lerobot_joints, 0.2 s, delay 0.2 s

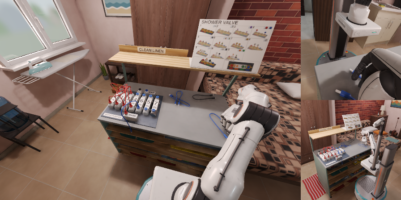R joints 28 53 58 -58 139 152, 513 -314 883, -23 -24 -94, -69 73 -2, 31, tips 22 29 165, 23 101 159, 9 62 105, -14 57 94, -30 56 85. Torso joints 470. Base. Head 14 43. Camera 22 174 1541, 71 17 -69, 23 -97 0
{"j1.pos": 28.4, "j2.pos": 53.3, "j3.pos": 58.3, "j4.pos": -57.6, "j5.pos": 139.1, "j6.pos": 151.8, "grip.pos": 22, "thumb_x.pos": 22.4, "thumb_y.pos": 29.3, "thumb_z.pos": 164.7, "index_x.pos": 23.0, "index_y.pos": 100.7, "index_z.pos": 158.6, "middle_x.pos": 8.7, "middle_y.pos": 61.8, "middle_z.pos": 105.3, "ring_x.pos": -13.9, "ring_y.pos": 57.3, "ring_z.pos": 93.8, "little_x.pos": -30.5, "little_y.pos": 55.8, "little_z.pos": 84.7, "t1.pos": 469.7, "forward.pos": 0.0, "left.pos": 0.0, "turn_left.pos": 0.0, "pan.pos": 13.5, "tilt.pos": 43.4}

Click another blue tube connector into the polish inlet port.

{"j1.pos": 29.1, "j2.pos": 57.1, "j3.pos": 52.6, "j4.pos": -63.2, "j5.pos": 146.5, "j6.pos": 145.4, "grip.pos": 10, "thumb_x.pos": 24.3, "thumb_y.pos": 42.1, "thumb_z.pos": 154.8, "index_x.pos": 24.5, "index_y.pos": 91.0, "index_z.pos": 156.4, "middle_x.pos": 8.6, "middle_y.pos": 62.0, "middle_z.pos": 105.5, "ring_x.pos": -14.4, "ring_y.pos": 57.2, "ring_z.pos": 93.7, "little_x.pos": -29.7, "little_y.pos": 55.7, "little_z.pos": 84.6, "t1.pos": 469.7, "forward.pos": 0.0, "left.pos": 0.0, "turn_left.pos": 0.0, "pan.pos": 13.5, "tilt.pos": 43.4}
